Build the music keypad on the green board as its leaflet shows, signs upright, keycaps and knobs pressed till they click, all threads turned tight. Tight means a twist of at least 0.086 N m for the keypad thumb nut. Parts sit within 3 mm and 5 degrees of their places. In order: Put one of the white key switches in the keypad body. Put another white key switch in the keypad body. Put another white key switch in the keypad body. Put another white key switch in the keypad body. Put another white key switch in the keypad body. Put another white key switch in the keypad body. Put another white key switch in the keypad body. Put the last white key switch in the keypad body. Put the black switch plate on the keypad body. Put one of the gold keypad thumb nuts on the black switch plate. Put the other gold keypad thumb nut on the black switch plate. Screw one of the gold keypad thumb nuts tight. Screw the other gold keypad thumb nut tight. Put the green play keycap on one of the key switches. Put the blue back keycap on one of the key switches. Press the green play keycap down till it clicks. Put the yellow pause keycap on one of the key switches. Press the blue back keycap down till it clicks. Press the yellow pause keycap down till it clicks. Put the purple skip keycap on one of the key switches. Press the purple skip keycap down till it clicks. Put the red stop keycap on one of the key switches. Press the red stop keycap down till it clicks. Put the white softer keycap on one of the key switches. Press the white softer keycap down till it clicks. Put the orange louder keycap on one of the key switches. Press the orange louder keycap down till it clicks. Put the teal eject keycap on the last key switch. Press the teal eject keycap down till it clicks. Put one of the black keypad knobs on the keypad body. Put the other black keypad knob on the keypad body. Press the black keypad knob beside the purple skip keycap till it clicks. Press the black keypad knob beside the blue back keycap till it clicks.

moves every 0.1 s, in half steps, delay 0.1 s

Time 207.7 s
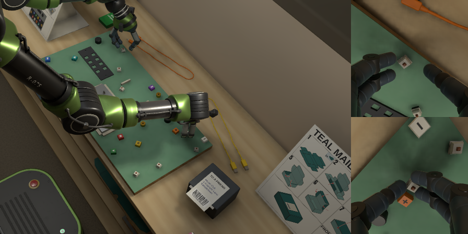C553 R538792452500600500496500400007t500488645i512510646m488513646e461709404 L480792546500600500594500465033t500526646i512476647m488476647e397704506

R405458523500504500500 L497498500
R375470533500506500500
R358482537500506500500
R352492539500506500500
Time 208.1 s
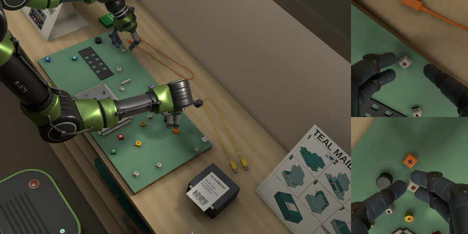C553 R519785457500600500494500400006t500488645i512510646m488513647e442716400 L480792546500600500594500465033t500526646i512476647m488476647e397704507

R352496539500506500500
R353498537500508500500
R353500537501508502500
R353504537501506502500
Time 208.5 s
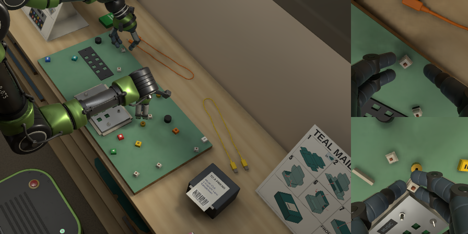C553 R495785464501600499489499401006t500488645i512510646m488513647e425718392 L480792547500600500594500465033t500526646i512476647m488476647e397704507

R353510537501506502500
R364516535501506502500
R390522527
R424522519503504500500
